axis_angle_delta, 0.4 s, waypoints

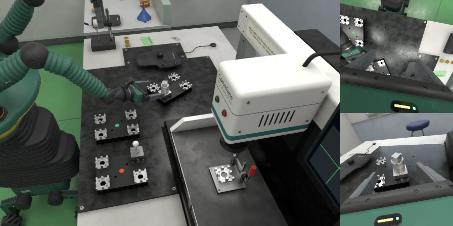R 753 -54 949, 80 49 -34, 52 -85 0, 107. L 540 133 1231, 0 0 -100, 0 100 0, 110. Base. Camera 677 -1042 1775, 11 70 -71, 99 -15 1

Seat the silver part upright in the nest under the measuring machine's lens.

right position: 4.7 2.0 -1.6; rotation: -0.04 0.03 1.00 0.5; gripper: 6.5
left position: 0.1 0.0 0.0
base: 0.0 0.0 0.0
